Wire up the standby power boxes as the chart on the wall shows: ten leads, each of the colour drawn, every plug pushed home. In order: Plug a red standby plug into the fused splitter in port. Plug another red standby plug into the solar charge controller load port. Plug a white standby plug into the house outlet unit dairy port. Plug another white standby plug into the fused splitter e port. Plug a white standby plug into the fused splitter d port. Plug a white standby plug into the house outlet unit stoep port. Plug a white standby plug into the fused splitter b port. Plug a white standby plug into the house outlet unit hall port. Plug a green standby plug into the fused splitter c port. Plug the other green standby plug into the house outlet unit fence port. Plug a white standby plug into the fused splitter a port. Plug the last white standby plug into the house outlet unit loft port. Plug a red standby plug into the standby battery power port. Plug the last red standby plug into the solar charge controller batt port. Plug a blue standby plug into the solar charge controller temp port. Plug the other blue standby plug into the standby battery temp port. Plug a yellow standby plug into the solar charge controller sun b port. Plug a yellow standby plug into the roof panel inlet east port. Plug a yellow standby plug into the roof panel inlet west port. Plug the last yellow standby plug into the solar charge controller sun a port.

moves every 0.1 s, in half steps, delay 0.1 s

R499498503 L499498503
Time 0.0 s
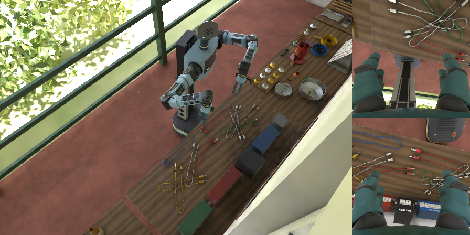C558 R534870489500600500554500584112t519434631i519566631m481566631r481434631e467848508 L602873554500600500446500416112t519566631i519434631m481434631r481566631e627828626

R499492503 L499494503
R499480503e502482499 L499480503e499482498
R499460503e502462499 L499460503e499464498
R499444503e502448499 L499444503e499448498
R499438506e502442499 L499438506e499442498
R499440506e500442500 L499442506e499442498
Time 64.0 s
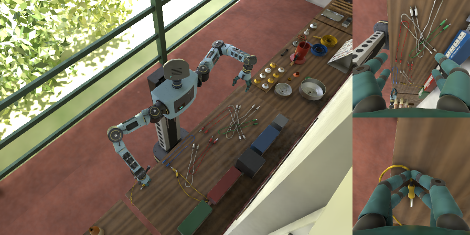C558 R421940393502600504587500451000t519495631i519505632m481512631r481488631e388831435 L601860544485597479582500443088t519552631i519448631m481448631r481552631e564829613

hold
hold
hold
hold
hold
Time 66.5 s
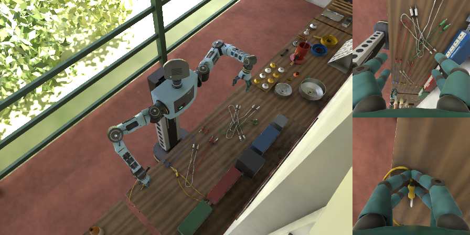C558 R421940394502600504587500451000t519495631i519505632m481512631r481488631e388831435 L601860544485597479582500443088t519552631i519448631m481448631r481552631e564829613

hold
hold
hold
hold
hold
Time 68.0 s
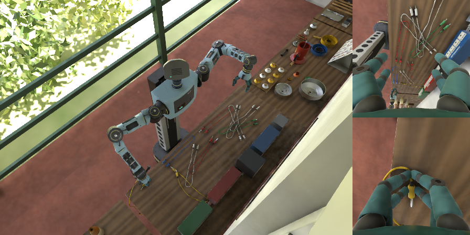C558 R421940394502600504587500451000t519495631i519505632m481512631r481488631e388831435 L601860544485597479582500443088t519552631i519448631m481448631r481552631e564829613

hold
hold
hold
hold
hold
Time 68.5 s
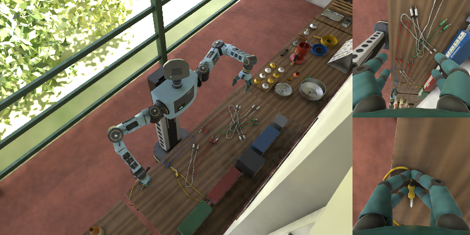C558 R421940394502600504587500451000t519495631i519505632m481512631r481488631e388831435 L601860544485597479582500443088t519552631i519448631m481448631r481552631e564829613

hold
hold
hold
hold
hold
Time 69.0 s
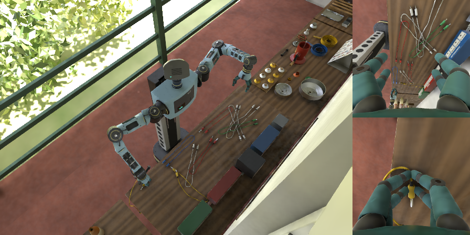C558 R421940394502600504587500451000t519495631i519505632m481512631r481488631e388831435 L601860544485597479582500443088t519552631i519448631m481448631r481552631e564829613

hold
hold
hold
hold
hold
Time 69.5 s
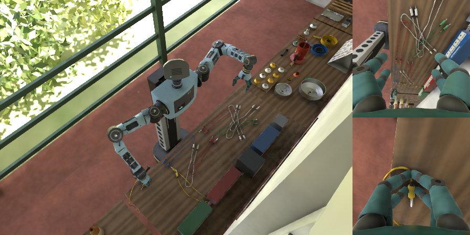C558 R421940394502600504587500451000t519495631i519505632m481512631r481488631e388831435 L601860544485597479582500443088t519552631i519448631m481448631r481552631e564829613

hold
hold
hold
hold
hold
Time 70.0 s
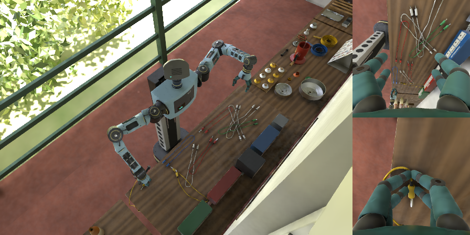C558 R421940394502600504587500451000t519495631i519505632m481512631r481488631e388831435 L601860544485597479582500443088t519552631i519448631m481448631r481552631e564829613

hold
hold
hold
hold
hold
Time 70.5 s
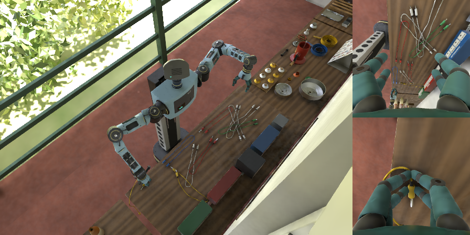C558 R421940394502600504587500451000t519495631i519505632m481512631r481488631e388831435 L601860544485597479582500443088t519552631i519448631m481448631r481552631e564829613

hold
hold
hold
hold
hold
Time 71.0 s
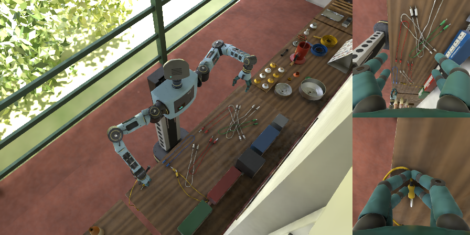C558 R421940394502600504587500451000t519495631i519505632m481512631r481488631e388831435 L601860544485597479582500443088t519552631i519448631m481448631r481552631e564829613

hold
hold
hold
hold
hold
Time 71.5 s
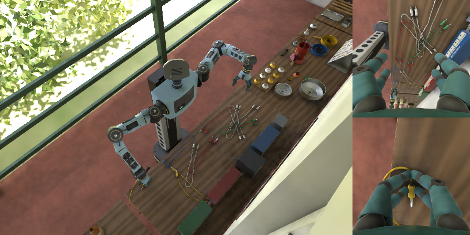C558 R421940394502600504587500451000t519495631i519505632m481512631r481488631e388831435 L601860544485597479582500443088t519552631i519448631m481448631r481552631e564829613

hold
hold
hold
hold
hold
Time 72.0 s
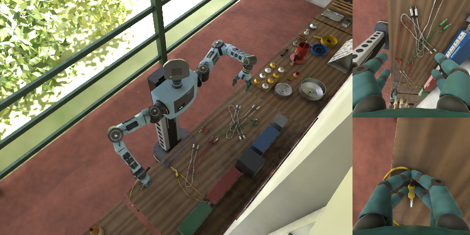C558 R421940394502600504587500451000t519495631i519505632m481512631r481488631e388831435 L601860544485597479582500443088t519552631i519448631m481448631r481552631e564829613

hold
hold
hold
hold
hold
